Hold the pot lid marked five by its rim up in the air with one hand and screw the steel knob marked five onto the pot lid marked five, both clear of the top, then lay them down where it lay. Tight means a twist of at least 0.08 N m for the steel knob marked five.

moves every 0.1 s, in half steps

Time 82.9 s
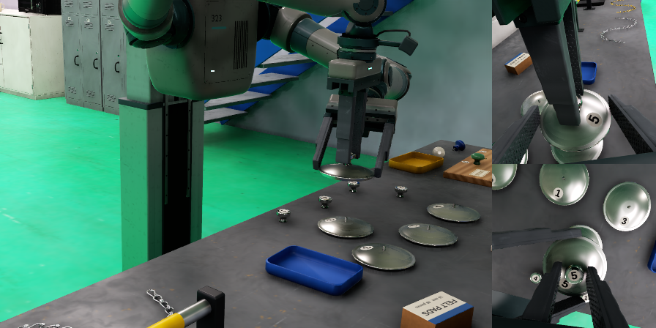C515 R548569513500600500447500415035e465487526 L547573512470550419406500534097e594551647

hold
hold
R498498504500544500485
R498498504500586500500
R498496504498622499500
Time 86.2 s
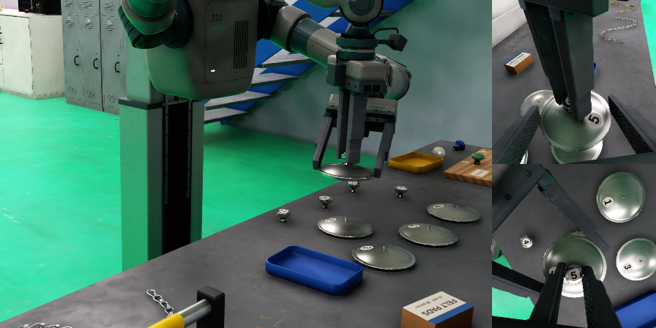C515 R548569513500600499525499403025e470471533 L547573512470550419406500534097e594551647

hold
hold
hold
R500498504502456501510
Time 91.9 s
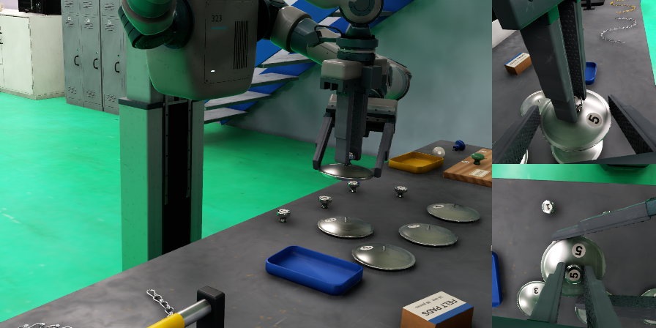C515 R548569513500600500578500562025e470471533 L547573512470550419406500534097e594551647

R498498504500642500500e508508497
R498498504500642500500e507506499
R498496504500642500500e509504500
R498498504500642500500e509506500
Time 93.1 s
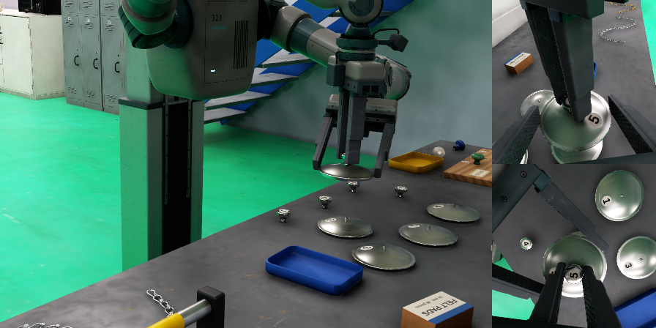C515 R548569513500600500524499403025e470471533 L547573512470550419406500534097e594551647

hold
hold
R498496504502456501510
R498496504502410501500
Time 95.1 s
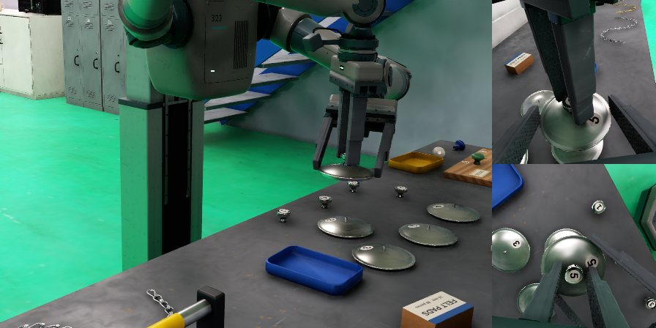C515 R548569513500600500473500596035e464487525 L547573512470550419406500534097e594551647

R498496504500356500500
R499496502500356500500e506502501
R499498502500354500500
R499498502500354500500e508500502
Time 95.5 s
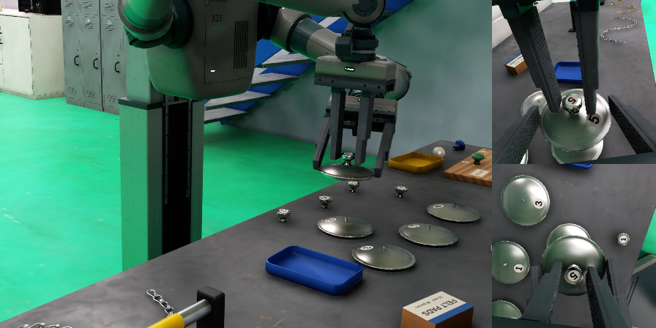C515 R548569513500600500412500547035e464487525 L547573512470550419406500534097e594551647

R500498504500356500500
R500496504500356500500e506502501
R500496504500356500500
R499496502500356500500e506502501
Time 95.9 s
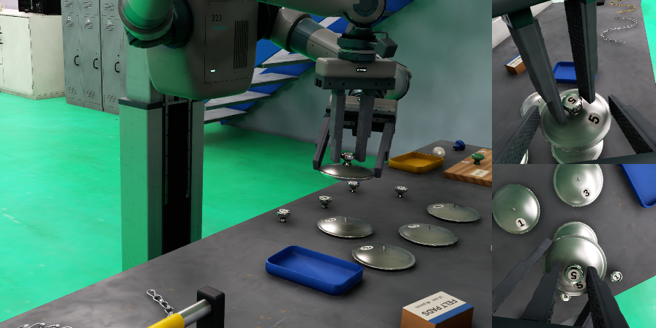C515 R548569514500600500402500479035e465487525 L547573512470550419406500534097e594551647

R499498502500356500500
R499498502501362498500e504502500
R500498504501400498500
R500498504500444500500
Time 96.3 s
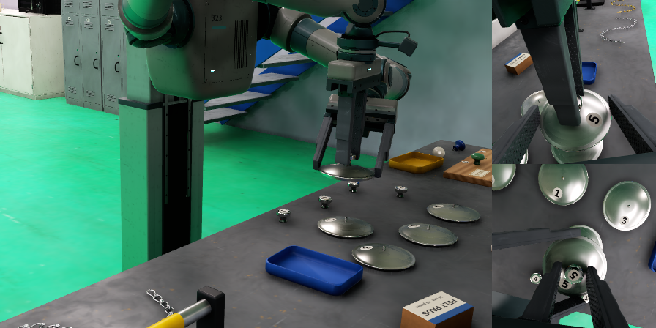C515 R548569513500600500446500416035e464487525 L547573512470550419406500534097e594551647

R498498504500478500500
hold
R499496502
hold
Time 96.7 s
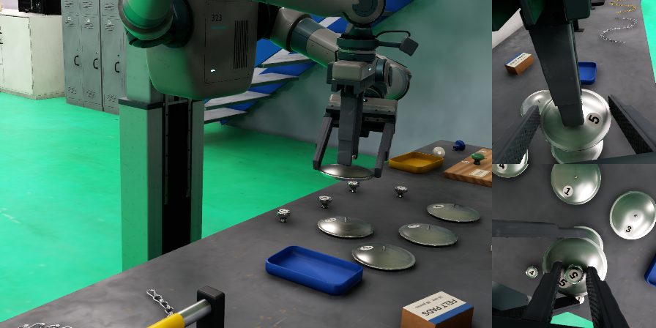C515 R548569513500600500460500408035e464487525 L547573512470550419406500534097e594551647

hold
R500498504498546499485
R500498504498590499500
R500498504500628500500
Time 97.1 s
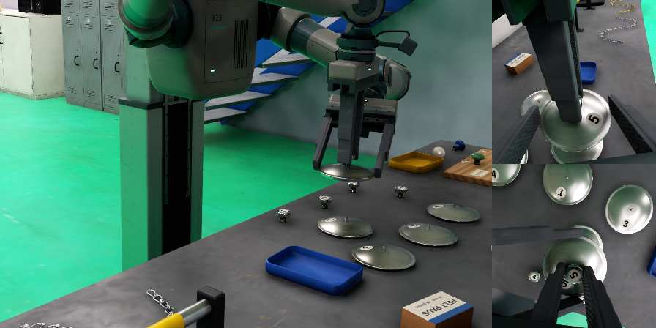C515 R548569513500600500444500417025e464486526 L547573512470550419406500534097e594551647

R500496504500640500500
R498496504500644500493
R498498504499646502504
R498498504499646502500
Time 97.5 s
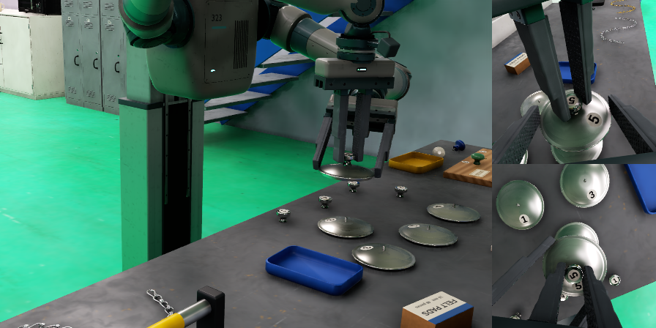C515 R548569513501600500402501481025e465482527 L547573512470550419406500534097e594551647

R498498504499646502500
R499498502499646502500e519484511
R498498504500646500500
R498498504500646500500
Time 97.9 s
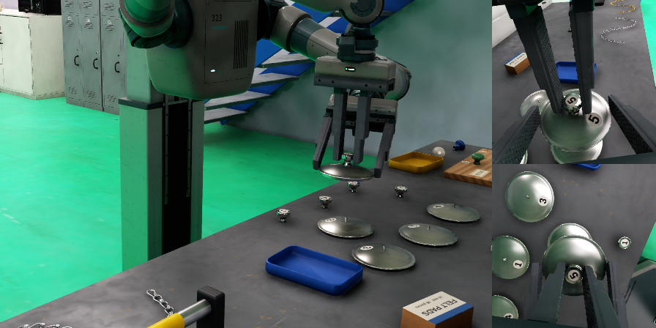C515 R548569513500600500419500559025e467478529 L547573512470550419406500534097e594551647

R498498504502644501500
R500496504502644501500
R500496504502646501500
R498498504501646503500e522484515
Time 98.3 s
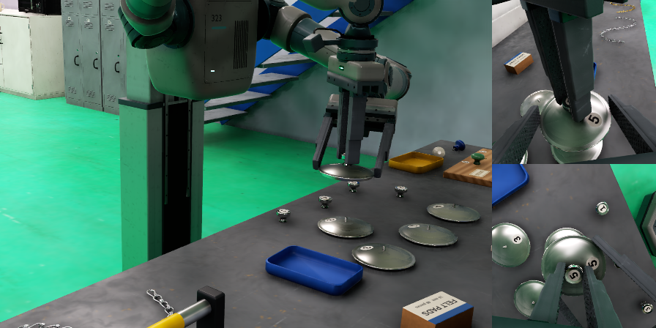C515 R548569513501600500486500599025e469473532 L547573512470550419406500534097e594551647

R498498504502646501500e516494508
R498498504502646501500e511504501
R498498504500646500500e507506499
R498498504500646500500e508508497
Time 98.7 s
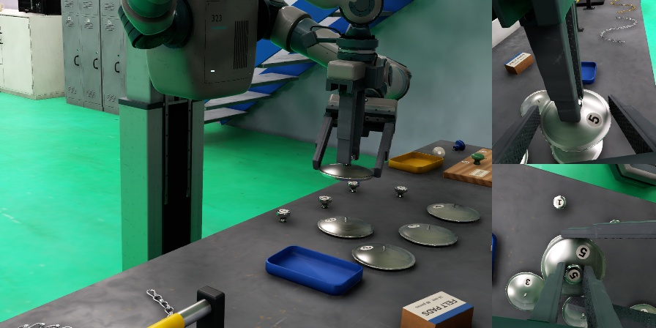C515 R548569513500600500554500584025e470471533 L547573512470550419406500534097e594551647

R500498504500644500500e507508499
R500498504500644500500e507506499
R498498504500644500500e507506499
R498498504500646500500e507506499
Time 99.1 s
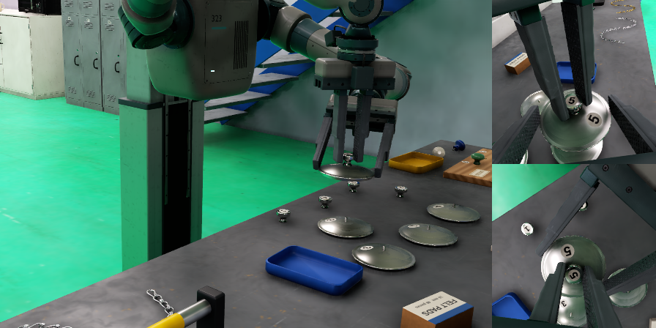C515 R548570513500600500600500509025e470471533 L547573512470550419406500534097e594551647

R498498504500646500500e507506499
R498498504500646500500e508508497
R498496504502646501500e510508498
R498498504502646501500e510508498
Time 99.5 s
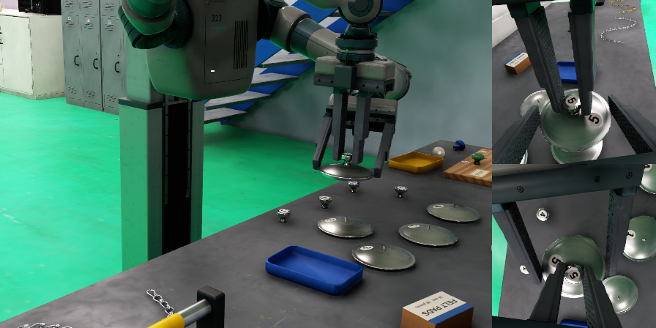C515 R548569513501600500575499434025e469471533 L547573512470550419406500534097e594551647

R498498504502638501500e510508498
R498498504500600500500
R500498504500556500500
hold
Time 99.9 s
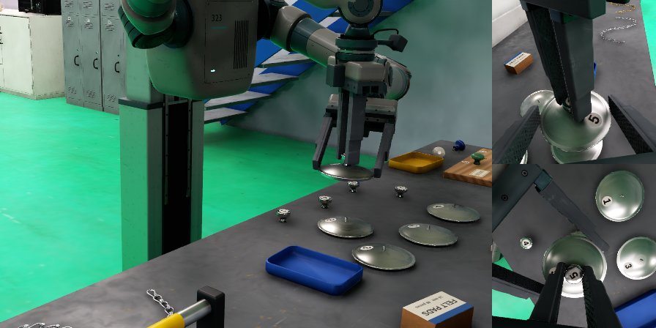C515 R548570513501600500523500403025e470471533 L547573512470550419406500534097e594551647

hold
hold
hold
R498496504502458501510
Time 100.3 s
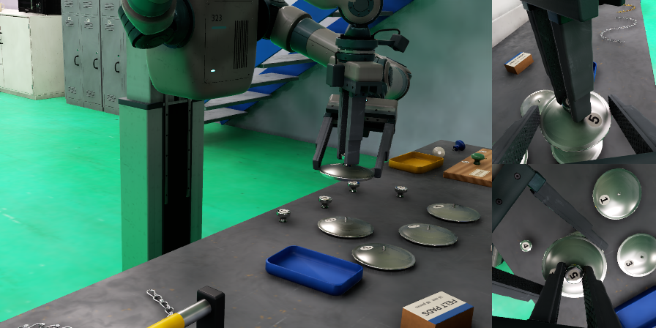C515 R548570513501600500520499402025e470471533 L547573512470550419406500534097e594551647

R498496504500416500500
R499496502500380500500
R499498502500368500500e492542479
R499498502500364500500
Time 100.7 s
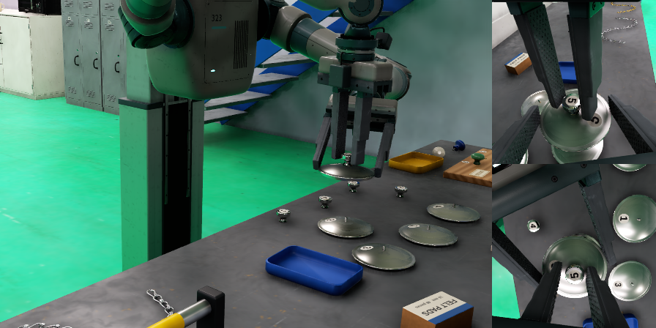C515 R548569513501600500567500426035e468474531 L547573511470550419406500534097e594551647

R498498504499364502500
R498498504500364500500
R500498504500364500500
R500498504500362500500
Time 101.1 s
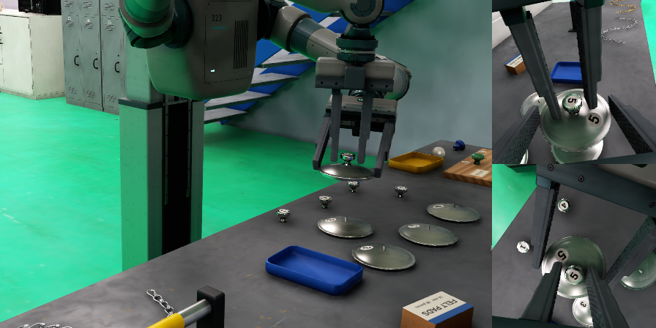C515 R548570514500600500600500493035e466479529 L547573512470550419406500534097e594551647

R501496503500362500500e502536487
R499498502500362500500
R499498502500364500500
R498498504500364500500
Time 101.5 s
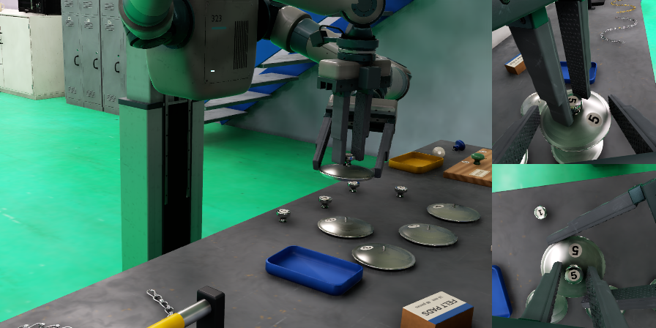C515 R548570513500600501582500557035e465484527 L547573512470550419406500534097e594551647

R498496504498364499500e505508498
R498496504500362500500
R498498504500362500500
R501498503500362500500e509504500
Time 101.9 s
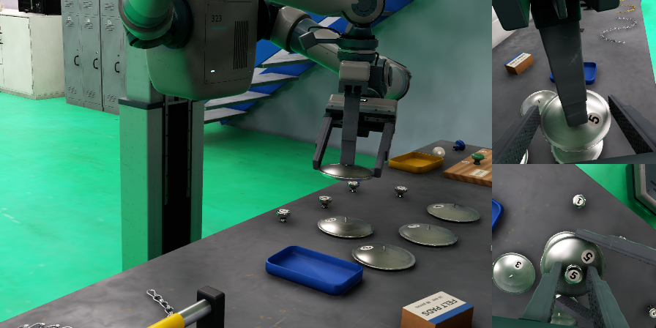C515 R548569514500600501511499599035e465485526 L547573512470550419406500534097e594551647

R499498502500364500500
R501498503498364499500
R498498504498370499500
R498498504500406500500
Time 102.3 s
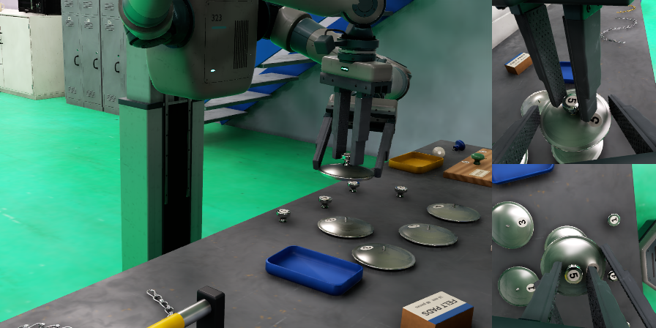C515 R548570514500600500440500580035e465486526 L547573512470550419406500534097e594551647

R499496502500446500500
hold
hold
hold
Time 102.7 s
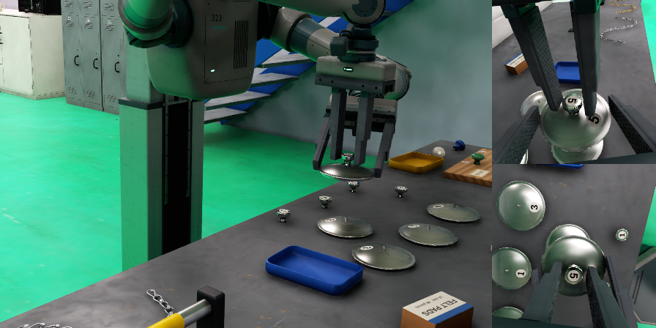C515 R548570513500600500423500564035e465487526 L547573512470550419406500534097e594551647

hold
R500498504500542500485
R500498504500586500500
R500498504500620500500
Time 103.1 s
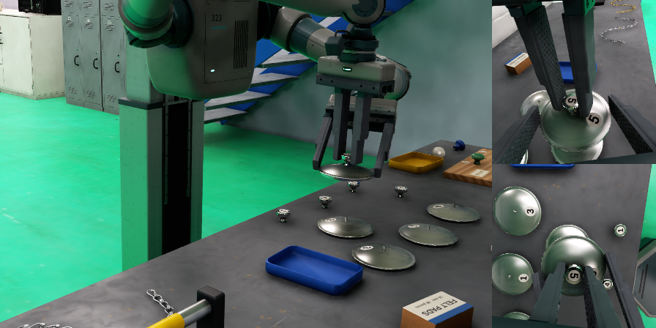C515 R548570513500600500435500576025e465486526 L547573512470550419406500534097e594551647

R500496504500632500500
R498496504500634500493
R498496504500636500504
R498498504500636500500
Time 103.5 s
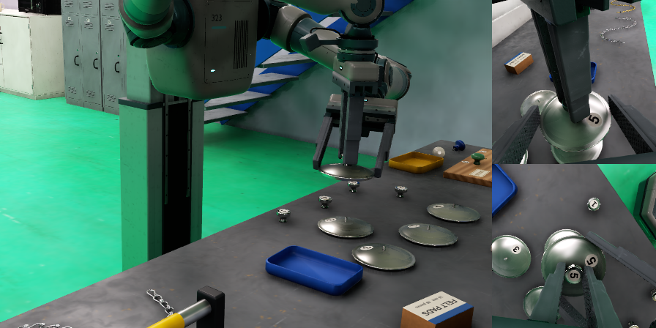C515 R548570513500600500503500600025e465481528 L547573512470550419406500534097e594551647

R500498504502636501500e517484510
R500498504502636501500
R500498504502638501500
R499496502500638500500
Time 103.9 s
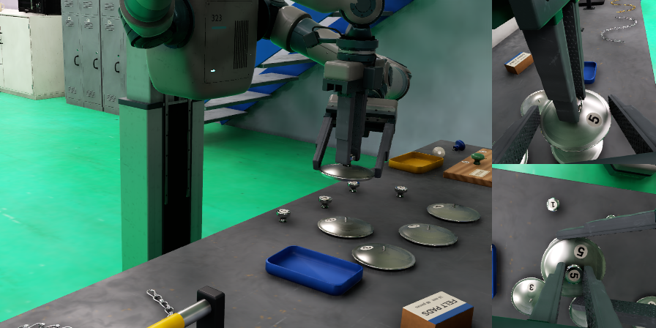C515 R548570514500600500564500577025e467477530 L547573512470550419406500534097e594551647

R498496504500636500500
R498496504500636500500
R498498504500636500500e520482514
R498498504499636502500e518492509
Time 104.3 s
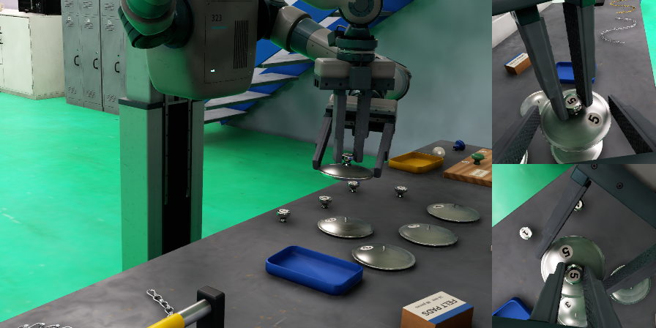C515 R548570514501600500600499502025e469472532 L547573512470550419406500534097e594551647

R499498502499636502500e514500504
R499498502499636502500e511504501
R499498502500636500500e509506500
R498498504500636500500e507508499
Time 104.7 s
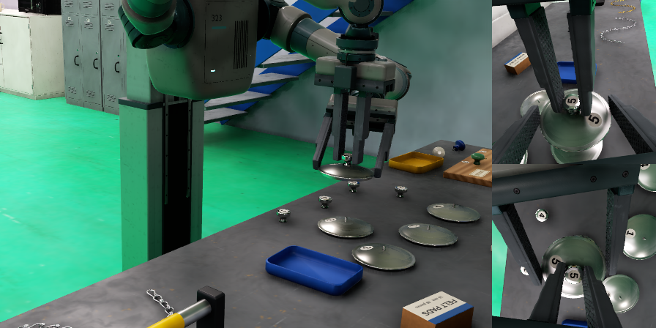C515 R548570513500600500574499433025e470471533 L547573512470550419406500534097e594551647

R498498504500630500500e507508499
R498496504500594500500
R498496504502554501500
hold
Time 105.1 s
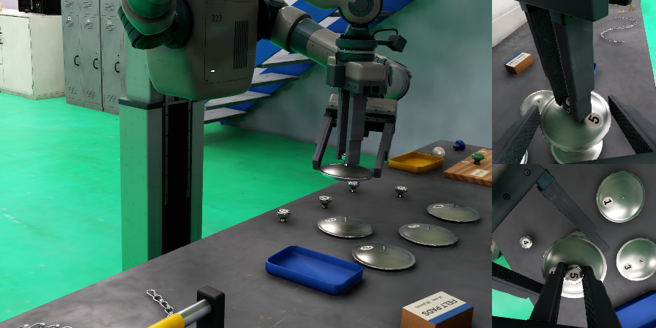C515 R548570513501600499525499403025e470471533 L547573512470550419406500534097e594551646

hold
hold
hold
R500498504500458500510
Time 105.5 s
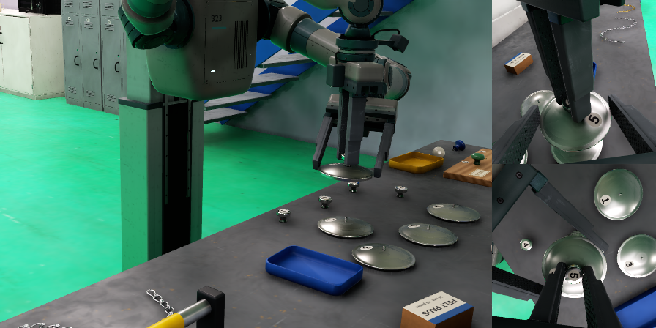C515 R548570513500600500522500402025e470471533 L547573512470550419406500534097e594551646

R500498504500414500500
R498498504500380500500
R499498502500368500500
R499496502500364500500
